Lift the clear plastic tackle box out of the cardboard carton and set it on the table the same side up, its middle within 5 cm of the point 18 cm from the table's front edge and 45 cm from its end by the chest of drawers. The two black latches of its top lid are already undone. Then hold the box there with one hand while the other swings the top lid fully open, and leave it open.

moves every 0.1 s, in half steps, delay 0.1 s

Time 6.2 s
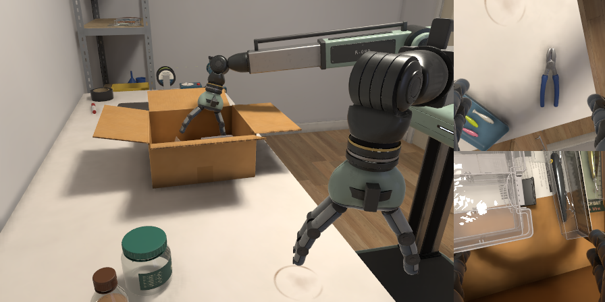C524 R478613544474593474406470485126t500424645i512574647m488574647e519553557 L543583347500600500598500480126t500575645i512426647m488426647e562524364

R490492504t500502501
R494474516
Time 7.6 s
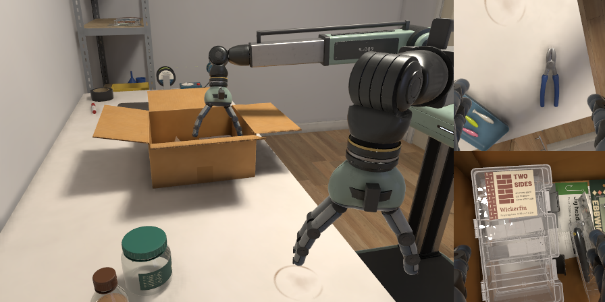C524 R493604520499593463402491482126t500424646i512574647m488574647e519545542 L543583347500600500598500480126t500575645i512426647m488426647e562524364

hold
hold
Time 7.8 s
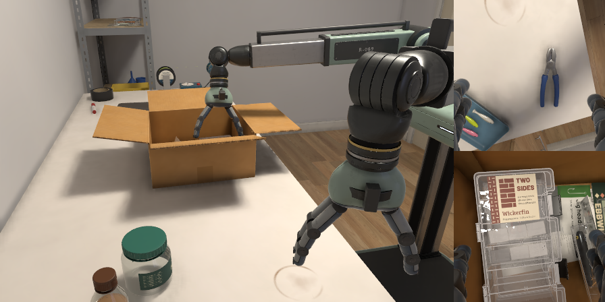C524 R494604519499593463402492481126t500424646i512574647m488574647e519545542 L543583347500600500598500480126t500575645i512426647m488426647e562524364

R500498500
R500500500
R504512498500498498500
R508528498500496496500
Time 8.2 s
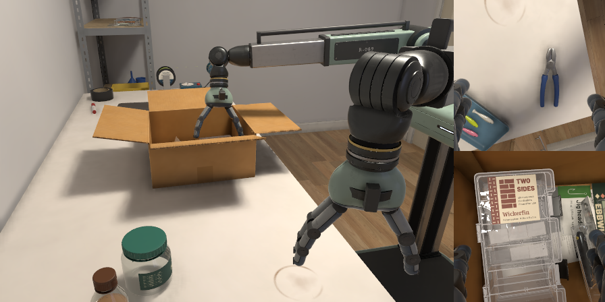C524 R494605519500593463402492481126t500424646i512574647m488574647e519546542 L543583347500600500598500480126t500575645i512426647m488426647e562524364

R510542498
R506552500500496498500
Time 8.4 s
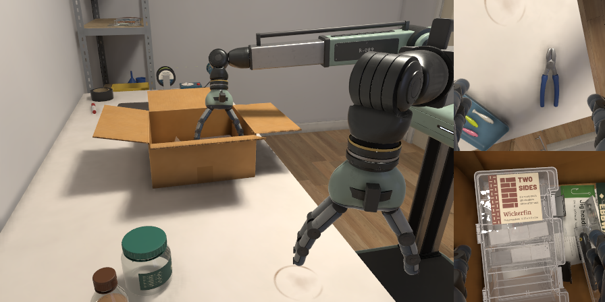C524 R495607519501593463402493480126t500424646i512574647m488574647e519548541 L543583347500600500598500480126t500575645i512426647m488426647e562524364

R504556500
R502556500
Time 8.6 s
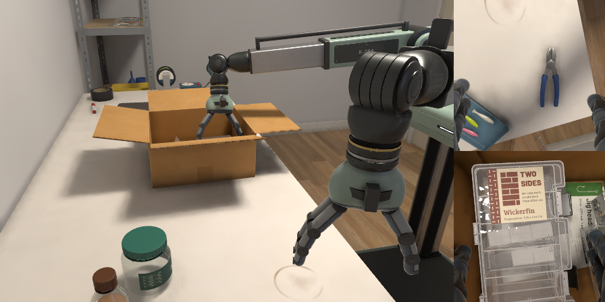C524 R495612519502593463402494479126t500425646i512574647m488574647e519552541 L543583347500600500598500480126t500575645i512426647m488426647e562524364

R502550502500500502500t500500499
R502544502
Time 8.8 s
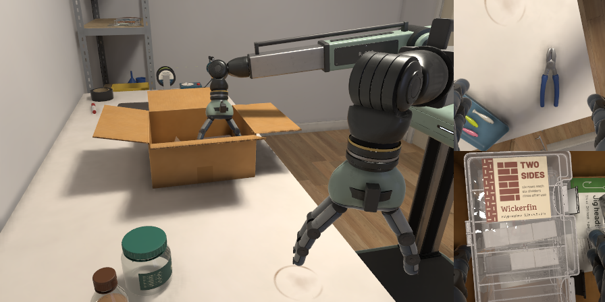C524 R495616519502593463402493479126t500426646i512574647m488574647e519556541 L543583347500600500598500480126t500575645i512426647m488426647e562524364

R502528502t500499499
hold
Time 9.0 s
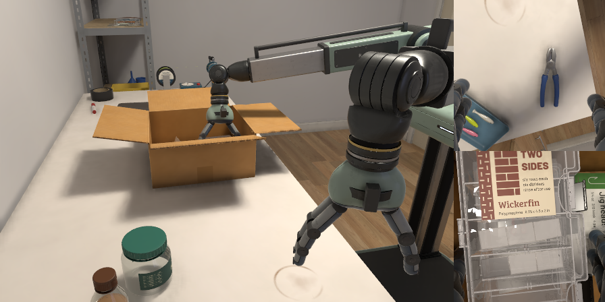C524 R495620519501593463402493479126t500426646i512574647m488574647e519558541 L543583347500600500598500480126t500575645i512426647m488426647e562524364

R500506500
Rt500498499
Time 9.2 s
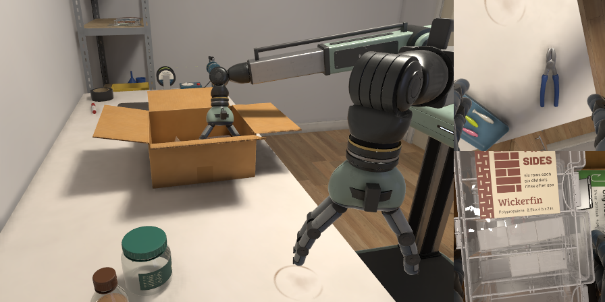C524 R495620519501593463402493479126t500426646i512574647m488574647e519559541 L543583347500600500598500480126t500575645i512426647m488426647e562524364

hold
Rt500498499
hold
Rt500499500i500495500m500495500
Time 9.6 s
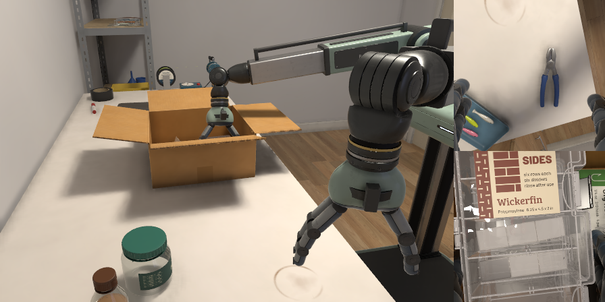C524 R495620519501593463402493479126t500425645i512574647m488574647e519559541 L543583347500600500598500480126t500575645i512426647m488426647e562524364

Rt500501500
Rm500495500
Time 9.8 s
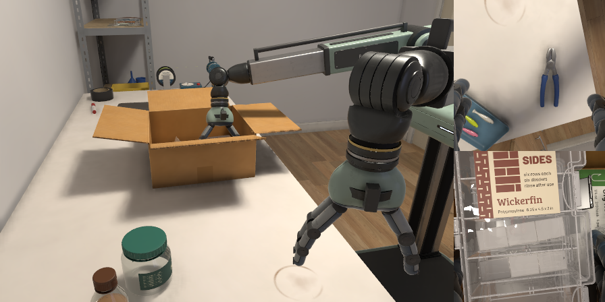C524 R495620519501593463402493479126t500426645i512569647m488570647e519559541 L543583347500600500598500480126t500575645i512426647m488426647e562524364

Ri500496500m500502500
Ri500496500
Ri500496500
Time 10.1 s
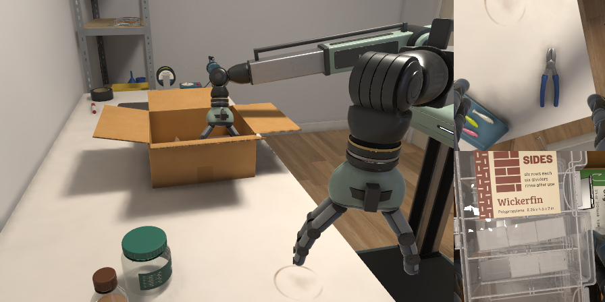C524 R495620519501593463402493479124t500426645i512563647m488573647e519559541 L543583347500600500598500480126t500575645i512426647m488426647e562524364

Ri500496499
Ri500496499
Ri500496500
Ri500495500
Ri500494500
Rt500507502i500496501m500496502
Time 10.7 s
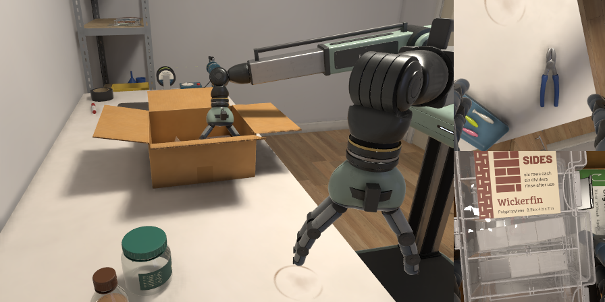C524 R495620519501593463402493479122t500426645i512559646m488573647e519559541 L543583347500600500598500480126t500575645i512426647m488426647e562524364

Rt500519505i500489502m500487504
Rt500530505i500482502m500479505
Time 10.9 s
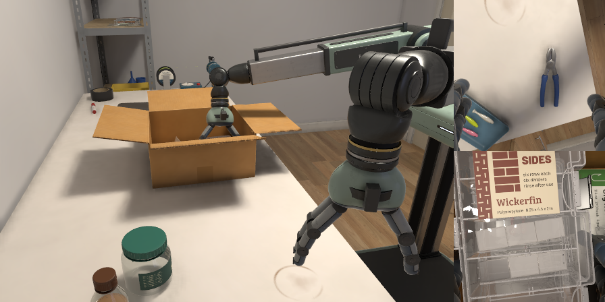C524 R495620519501593463402493479116t500431646i512558647m488570648e519559541 L543583347500600500598500480126t500575645i512426647m488426647e562524364

Rt500529504i500478501m500477504
Rt500526502i500475500m500477503
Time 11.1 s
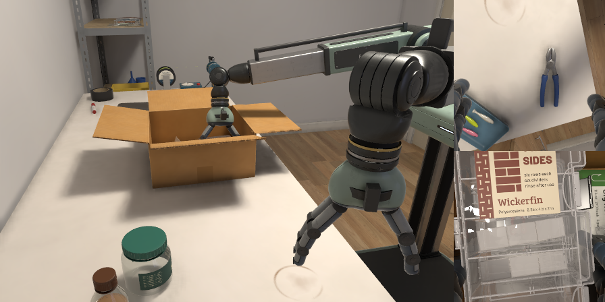C524 R495620519501593463402493479108t500436647i512557646m488566648e519559541 L543583347500600500598500480126t500575645i512426647m488426647e562524364

hold
Rm500481504
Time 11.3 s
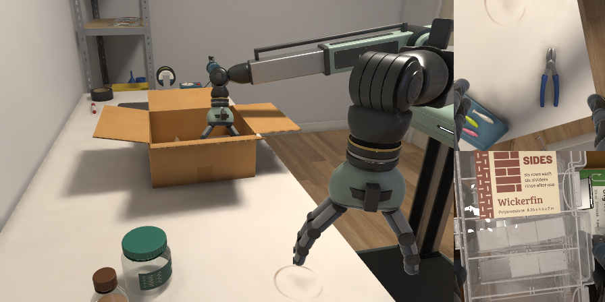C524 R495620519501593463402493479106t500436646i512555646m488563648e519559541 L543583347500600500598500480126t500575645i512426647m488426647e562524364

Rt500525503m500484503
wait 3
R500496502
R500490504
R498478506
